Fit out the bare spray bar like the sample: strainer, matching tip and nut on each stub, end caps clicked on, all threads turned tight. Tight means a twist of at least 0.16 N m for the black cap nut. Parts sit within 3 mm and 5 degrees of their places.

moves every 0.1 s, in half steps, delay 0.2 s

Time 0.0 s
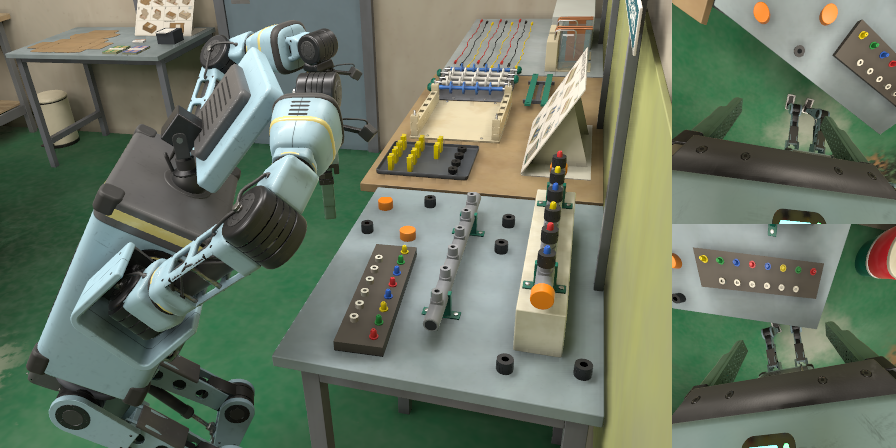C530 R487644525500600500504500400110e465617456 L485648619500600500503500400110e423608663

hold
R500494500e510508502 L500494500
R498482500e525518507 L498482500e491478494
R498470500e530514512 L498468500e488458489
R498456500e523500515 L498456500500500498500e486448489
R498446500500500498500e507476514 L498446500e488446487
R500450502e496462507 L500448500e492452488
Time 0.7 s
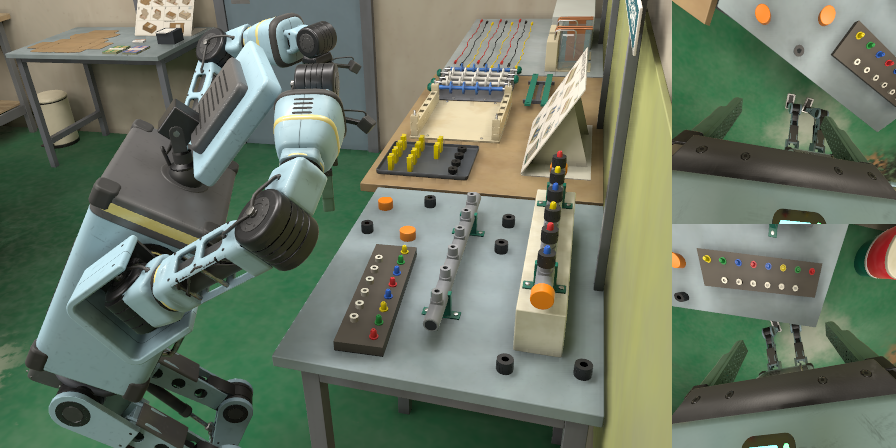C530 R486637525501600500504500400110e471618458 L484641619501600500503500400110e420600661

R500456500e493458505 L500456500e496456491
R500462500e494462501 L500462500e495458495
R500462500e494460501 L500462500e495456495
R500460500e494458501 L500460500e495454495
R500460500e494458501 L500460500e495454493
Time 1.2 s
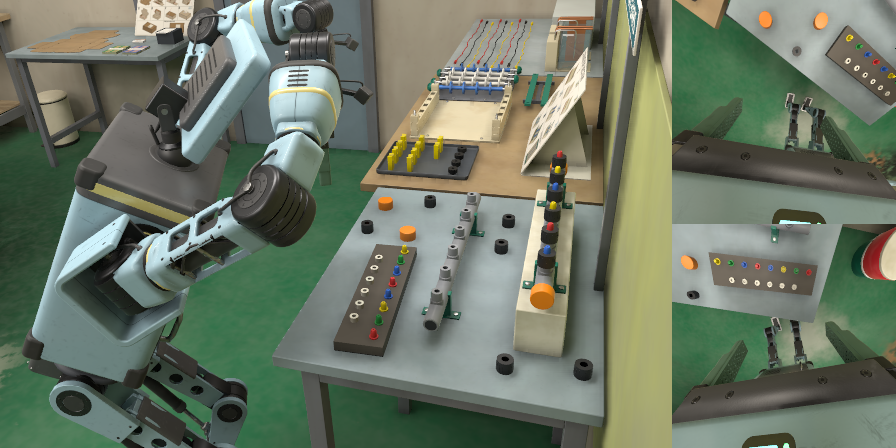C530 R486625525501600500504500400110e469608460 L484629619501600500503500400110e419587659

R502464500e494460501 L502464500e497454493
R504476501e496466499 L502474500e499456496
R504490501500500502500e498482498 L504490501500500502500e502474498
R502502498 L504502501
hold
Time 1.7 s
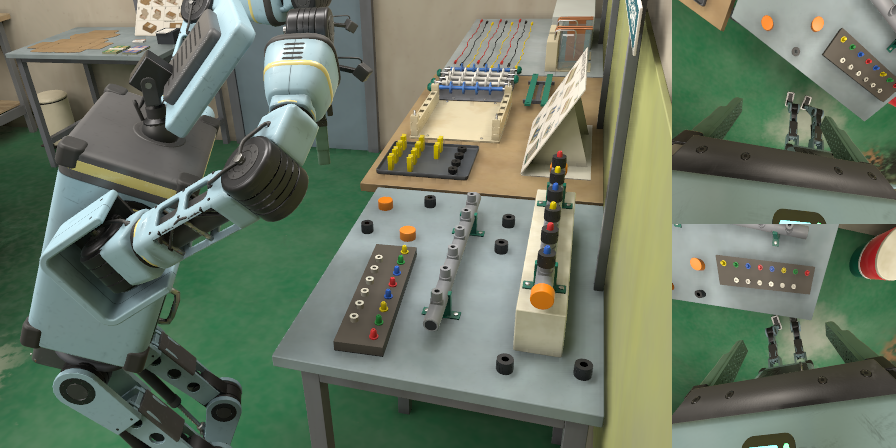C530 R486617525501600500504500400110e468598460 L484621619501600500503500400110e418576657

hold
hold
L498498500
B501502499
B503505495
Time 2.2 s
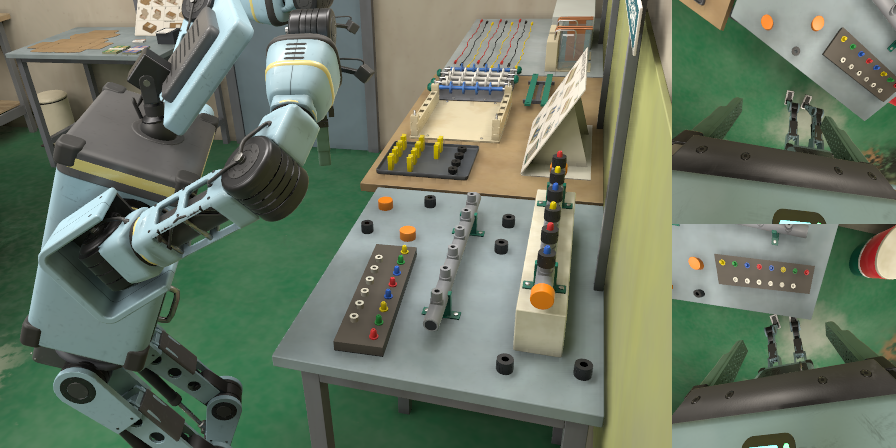C530 R486617525500600500504500400110e468599460 L485621619500600500503500400110e418576657

B505510491
B507515487
B509519483
B512523479
B514527475
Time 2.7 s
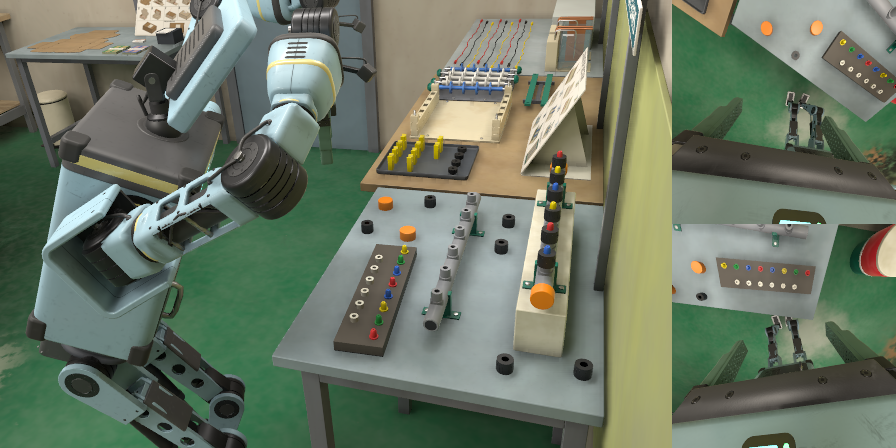C530 R488617527500600500500500400110e467599462 L490621621500600500499500400110e426576662

B515530472
B516532471
B518534469
B519536467
B519536467
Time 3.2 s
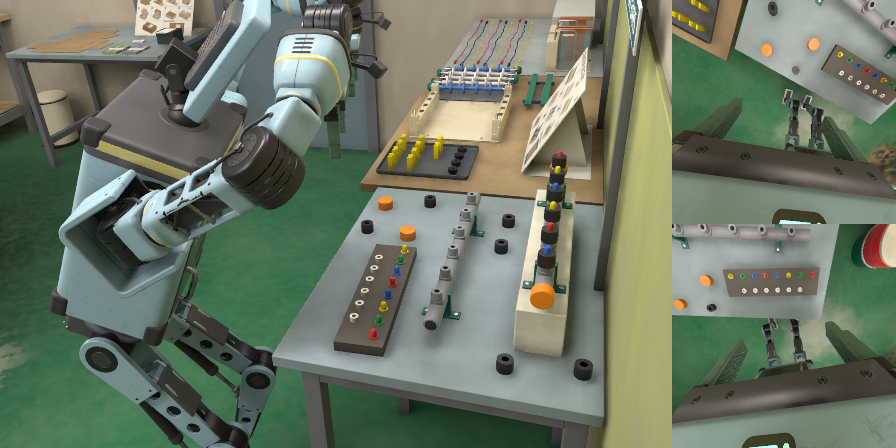C530 R494617533501600500489500401110e467599471 L506621626500600500488500401110e446576674

B519536467
B518535468
B517534469
B517532470
B516530472
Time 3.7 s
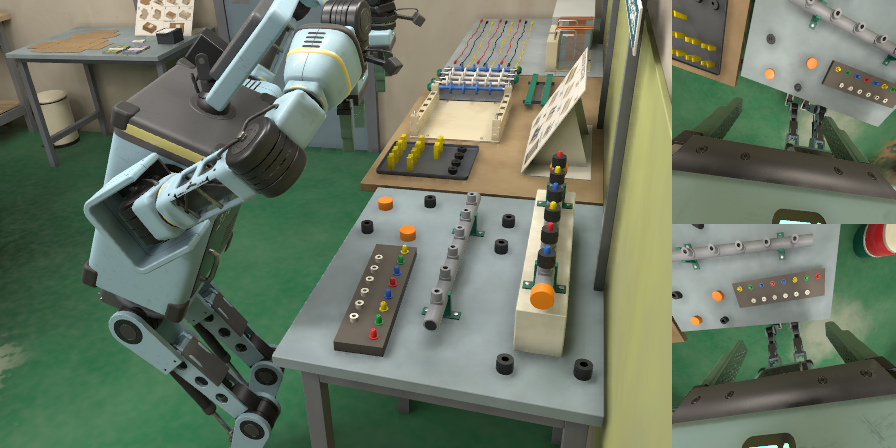C530 R502617538500600500477500403110e467599480 L526621629500600500476500403110e472576684

B514527475
B512523479
B510520482
B507516486
B505511490
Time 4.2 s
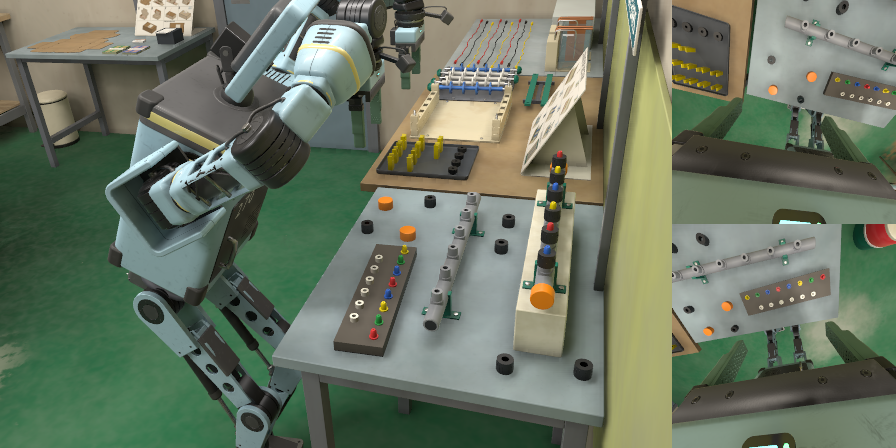C530 R508617542500600500468500405110e468599487 L540621630500600500467500405110e492576689

B503506495
hold
hold
hold
hold
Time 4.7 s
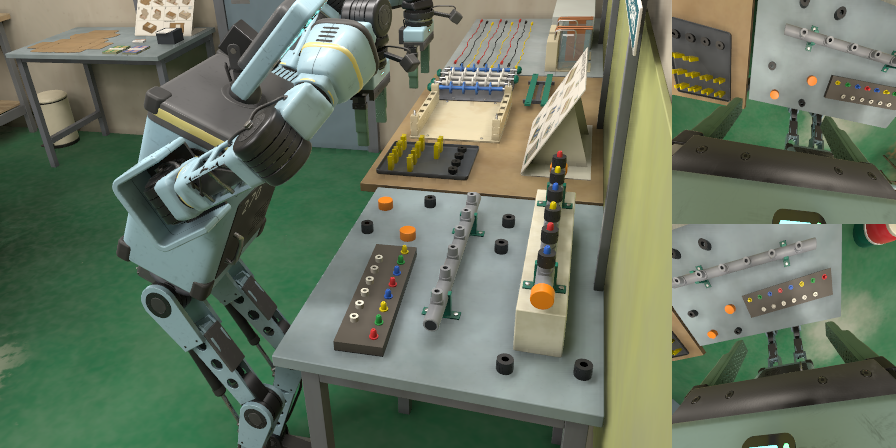C530 R510617542500600500466500406110e468599488 L543621630500600500466500406110e496576691

hold
hold
R500500500
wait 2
E496501
E483505
E468510
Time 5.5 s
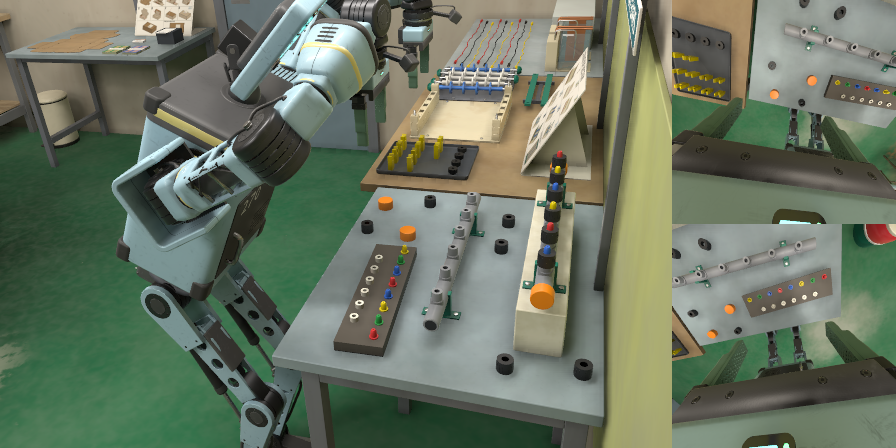C530 R510617542500600500466500406110e468599488 L543621630500600500466500406110e496576691

E465511
hold
hold
hold
hold
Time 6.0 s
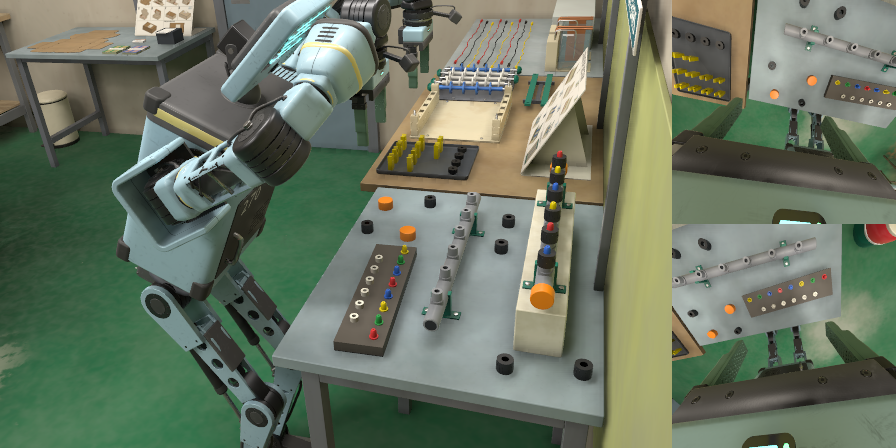C530 R510617542500600500466500406110e468599488 L543621630500600500466500406110e496576691

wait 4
L501500502
L501500508500498500500
L499498515498496501500
L499498522497496499500e487502517
L501500527497494499500e484502520
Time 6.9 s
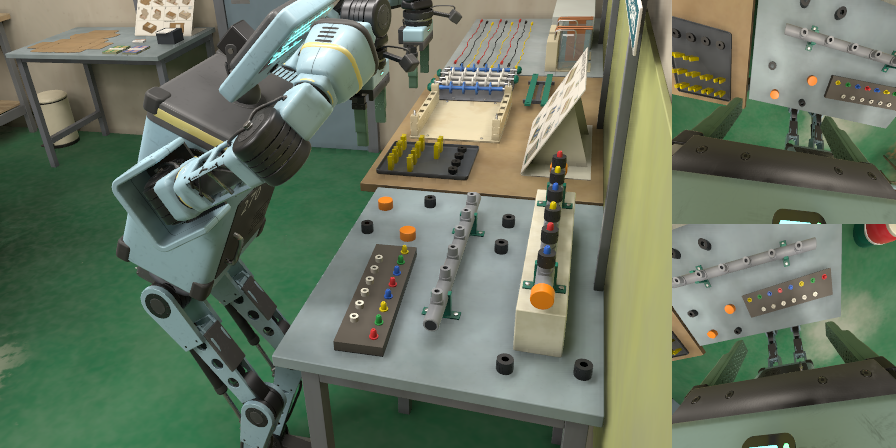C530 R510617542500600500466500406110e468599488 L543621631500600500467500406110e495577692

L498500532496492499500e483504525
L498500537496492499500e479508530
L497500541494490500500e477510533
L494504546494490500500e474514536
L493506549492490501500e471516539
